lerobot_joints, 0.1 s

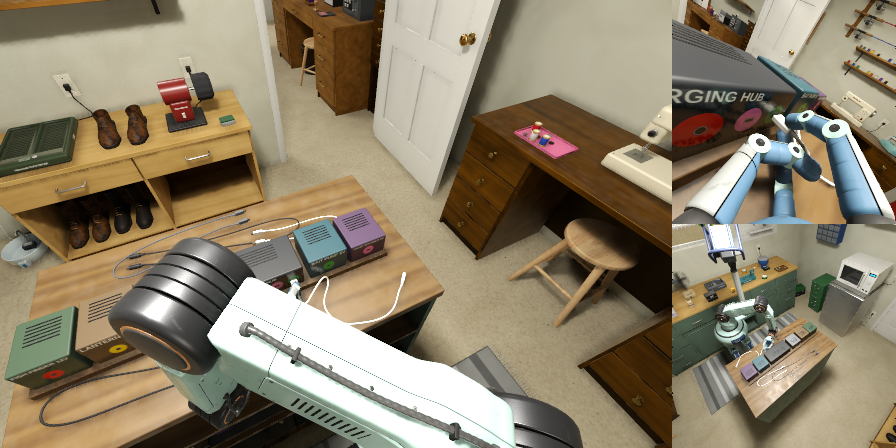R joints -46 59 112 99 -96 85, 400 113 910, 60 -80 -1, -80 -60 2, 16, tips 0 28 101, 12 3 144, -6 3 142. Torso joints 279. Base. Camera 42 177 1527, 60 -28 -75, -43 -90 0
{"j1.pos": -46.2, "j2.pos": 58.9, "j3.pos": 111.6, "j4.pos": 98.8, "j5.pos": -95.8, "j6.pos": 85.4, "grip.pos": 11, "thumb_x.pos": 0.0, "thumb_y.pos": 28.0, "thumb_z.pos": 101.0, "index_x.pos": 12.3, "index_y.pos": 2.8, "index_z.pos": 143.7, "middle_x.pos": -6.0, "middle_y.pos": 3.1, "middle_z.pos": 141.7, "t1.pos": 278.7, "forward.pos": 0.0, "left.pos": 0.0, "turn_left.pos": 0.0}

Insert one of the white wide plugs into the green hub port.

{"j1.pos": -45.4, "j2.pos": 58.7, "j3.pos": 111.8, "j4.pos": 97.9, "j5.pos": -95.5, "j6.pos": 85.4, "grip.pos": 9, "thumb_x.pos": 0.0, "thumb_y.pos": 27.8, "thumb_z.pos": 101.2, "index_x.pos": -3.7, "index_y.pos": -1.5, "index_z.pos": 135.4, "middle_x.pos": 11.6, "middle_y.pos": -3.2, "middle_z.pos": 129.1, "t1.pos": 278.8, "forward.pos": 0.0, "left.pos": 0.1, "turn_left.pos": 0.0}
